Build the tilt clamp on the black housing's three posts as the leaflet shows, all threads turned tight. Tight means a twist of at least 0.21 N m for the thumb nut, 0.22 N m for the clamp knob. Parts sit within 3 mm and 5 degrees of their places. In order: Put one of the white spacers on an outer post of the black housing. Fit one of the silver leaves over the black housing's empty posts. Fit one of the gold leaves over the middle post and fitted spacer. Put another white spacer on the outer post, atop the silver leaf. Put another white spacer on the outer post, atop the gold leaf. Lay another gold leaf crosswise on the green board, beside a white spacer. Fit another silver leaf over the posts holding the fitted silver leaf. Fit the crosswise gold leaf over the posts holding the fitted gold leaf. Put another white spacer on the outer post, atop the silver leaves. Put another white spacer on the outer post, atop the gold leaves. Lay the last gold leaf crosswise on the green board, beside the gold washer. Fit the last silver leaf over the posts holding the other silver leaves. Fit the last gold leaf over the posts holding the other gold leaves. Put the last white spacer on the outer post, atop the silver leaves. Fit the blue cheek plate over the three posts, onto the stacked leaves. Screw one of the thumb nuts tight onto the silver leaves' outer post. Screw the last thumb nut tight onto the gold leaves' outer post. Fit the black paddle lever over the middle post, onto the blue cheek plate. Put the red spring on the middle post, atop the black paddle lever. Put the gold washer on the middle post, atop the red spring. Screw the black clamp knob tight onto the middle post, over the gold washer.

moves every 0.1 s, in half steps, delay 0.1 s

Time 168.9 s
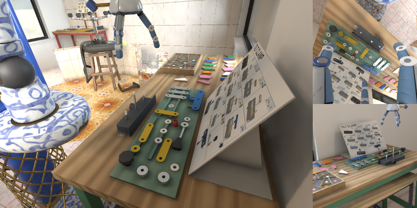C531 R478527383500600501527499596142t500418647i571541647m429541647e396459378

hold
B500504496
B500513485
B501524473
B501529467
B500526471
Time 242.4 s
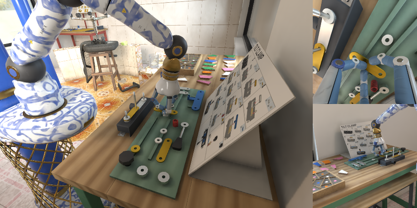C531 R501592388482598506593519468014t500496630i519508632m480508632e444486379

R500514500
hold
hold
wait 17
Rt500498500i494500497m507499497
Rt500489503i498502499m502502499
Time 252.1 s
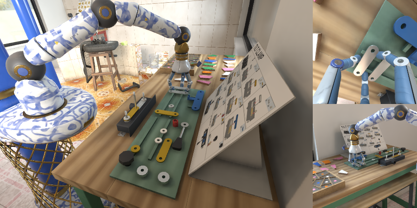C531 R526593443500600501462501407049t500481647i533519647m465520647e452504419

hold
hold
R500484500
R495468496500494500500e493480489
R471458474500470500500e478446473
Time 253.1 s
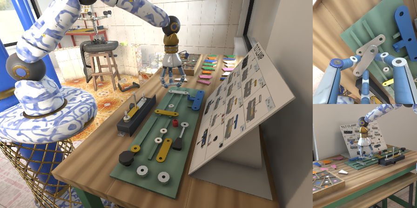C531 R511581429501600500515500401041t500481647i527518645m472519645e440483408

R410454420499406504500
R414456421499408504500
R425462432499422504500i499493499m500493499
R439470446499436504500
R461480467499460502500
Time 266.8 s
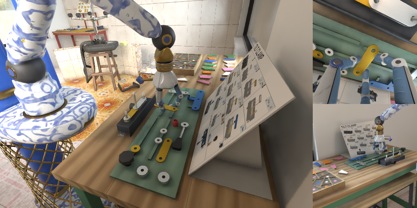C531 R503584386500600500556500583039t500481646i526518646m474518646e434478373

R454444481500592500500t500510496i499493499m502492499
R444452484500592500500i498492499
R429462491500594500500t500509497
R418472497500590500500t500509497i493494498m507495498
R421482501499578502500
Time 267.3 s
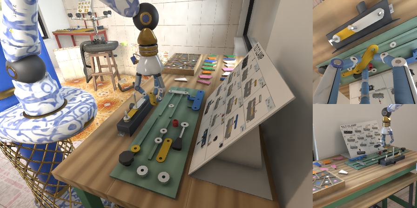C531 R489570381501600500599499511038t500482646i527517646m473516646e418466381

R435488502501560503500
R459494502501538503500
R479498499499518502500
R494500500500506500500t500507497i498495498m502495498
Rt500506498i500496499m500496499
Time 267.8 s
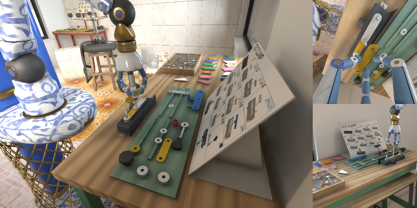C531 R475567381500600500593500463034t500483646i523517645m477518645e405461386

hold
hold
hold
R500490500499498502500
R502482501499494502500
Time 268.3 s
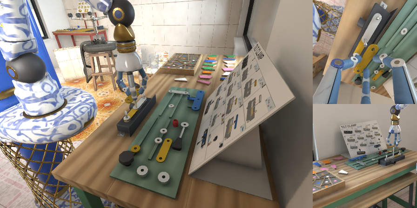C531 R475567381501600500593500463034t500482646i523518645m477518645e405460386

R514492503500478500500
R526508505500462500500
R536524507500448500500
R541532509500438500500
R543534510500434500500t500508497i499495499m501495499
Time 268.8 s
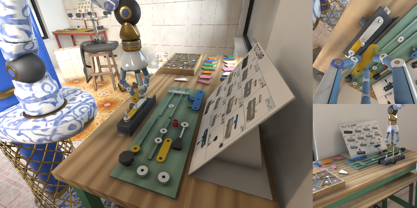C531 R479567382500600500599500488034t500482646i523518645m477518645e410462384

R544534508500434500500i497494498m503494498
R541534509501436498500t500509496
R541534509501436498500
R543534510500434500500e546532472
R543534510500434500500
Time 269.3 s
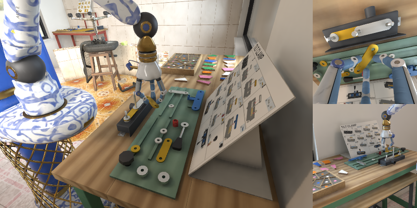C531 R491577385500600500588500548034t500483646i523518645m477518645e423469379

R541534509501436498500
R541534511501438498500
R535530509500446500500
R528530506500458500500
R514526503501476498500
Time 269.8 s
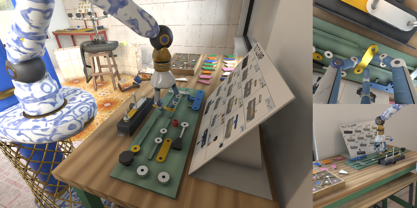C531 R503587388499600500543500590034t500483646i523518645m477518645e437481372

R502520501
R498512499
hold
hold
hold
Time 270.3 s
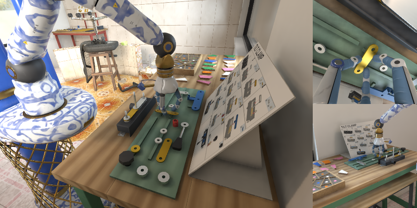C531 R504591388500600500537500593034t500483646i523518645m477518645e438482372

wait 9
Rt500505498i498495499m502495499
Rt500491500i506500500m494500500
Rt500480501i514504502m486505502
Rt500476501i517506502m483506502
Rt500478500m486506501
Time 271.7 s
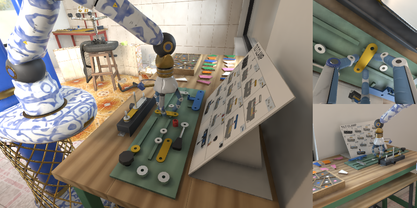C531 R504591388500600500537500593058t500466647i533520647m467521647e438482372

Ri507503500
R500500500
Rm499500500
R500498500
R500494500
R500492500
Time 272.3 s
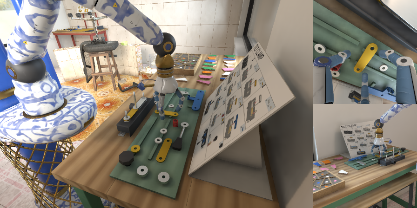C531 R504591388500600500537500593077t500453646i540523647m460523647e438482372

hold
hold
hold
R500508500
R502514501499498502500
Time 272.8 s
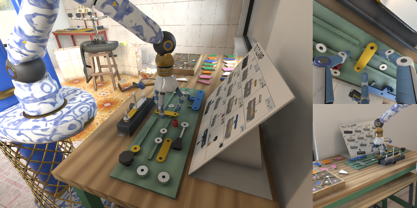C531 R504590388500600500537500593077t500453646i540523647m460523647e438482372

R502518501
R500516500500500500500
hold
hold
hold
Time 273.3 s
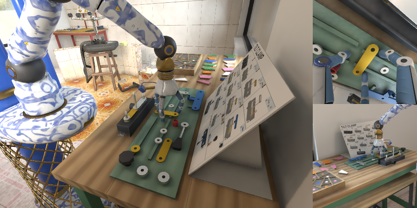C531 R504593388500600500537500593077t500453646i540523647m459523647e440484372

Rt500505500i496498500m504498500
hold
Rt500505500
Rt500505500i496497500m504497500
Rt500505500i495497500m504497500
Rt500505500m504497500
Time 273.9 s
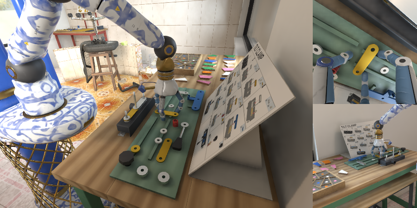C531 R504593388500600500537500593067t500460647i537521647m463521647e439484372

Rt500505500i495497500m505498500
Rt500505500i495497500m505498500
Rt500505500i499500500m505498500
Rt500505500m501500500
Rt500505500m500500499
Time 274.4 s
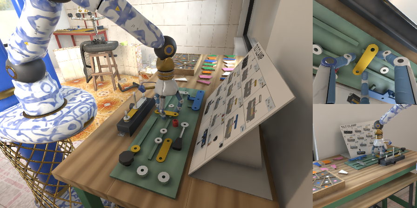C531 R504593388500600500537500593057t500467647i535520647m467519647e439484372

R500502500t500505500
Rt500505500
Rt500505500
Rt500505500
Rt500505500m500500501
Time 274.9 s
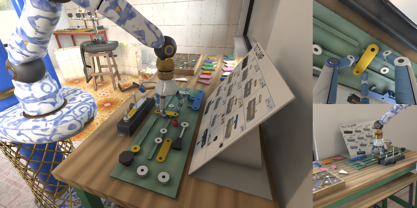C531 R504593388500600500537500593053t500475647i535520647m467519646e440484372

Rt500505500
Rt500505500
Rt500505500
Rt500502499i495497499m504498499
Rt500504498i491495498m509495498
Rt500507496i486492496m513492496
hold
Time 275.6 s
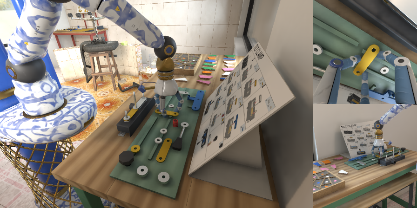C531 R504593388500600500537500593047t500481646i534519647m468519646e440484372

Rm512494497
Ri488494497m511494497
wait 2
R501486498
R499468497500506500500
R493448489500530500500
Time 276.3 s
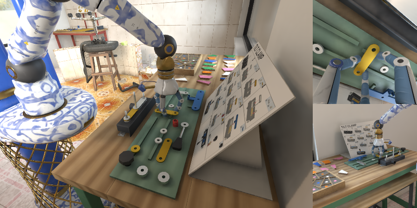C531 R504592388500600500537500593043t500481646i531519646m471519646e439483372

R485438482500556500500t500508497i496494499m504493499
R476434478500576500500i500495500m501494500
R467438475500588500500t500509496i500493499m501493499
R455444477500592500500
R442450483499594502500t500508496m502492498
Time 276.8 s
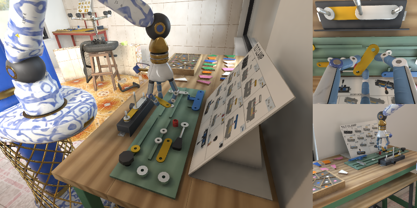C531 R498575382500600500585499553040t500480646i527518645m474518646e429473376

R425460489499594502500i499493499
R417472493500592500500
R420480496500578500500i500493499m500493499
R432488500499562502500
R457494501499538502500
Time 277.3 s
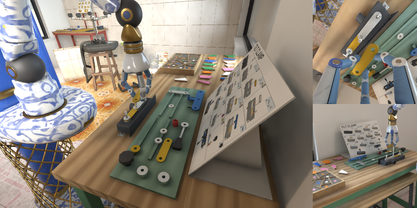C531 R477567380501600500596499471040t500479646i527516645m473516645e407461385

R478498501499518502500
R494498500499506502500i501494499m499492499
hold
R500500500
hold
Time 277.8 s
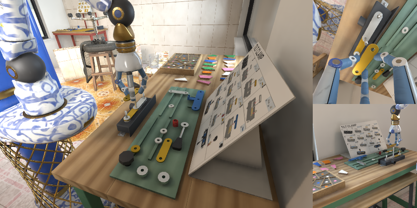C531 R474567380500600499593500463040t500479646i528516645m473515645e405460386

hold
hold
R488500504498498493500
R478500509497496486500
R479500509496498488500
R489502507498498493500
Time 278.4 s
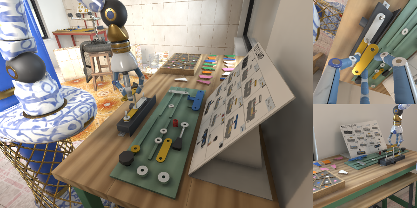C531 R471567382506600498593493465040t500479646i528516645m473515645e401459387

R497504503
R497506501
R500508500
R500508500
hold
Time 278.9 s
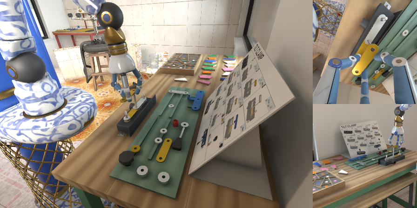C531 R470569382508600498593492465040t500479646i528516645m473515645e399459388

hold
R500500500
hold
Rt500511495i502494500m500494499
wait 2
R498510499
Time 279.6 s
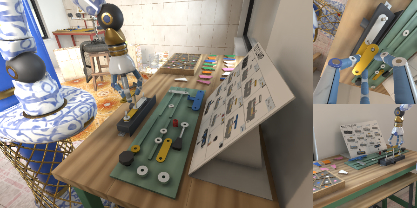C531 R470569382508600498593492465040t500479646i528517645m473516645e399459388

R498518499
R500518500
R500512500
R498506499
hold
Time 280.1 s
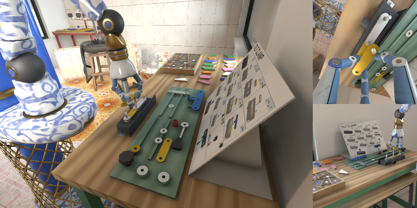C531 R470573382508600498593492465041t500479646i528517646m473516645e402459387

hold
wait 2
R502510501
R501520503
R499526502
R500524500
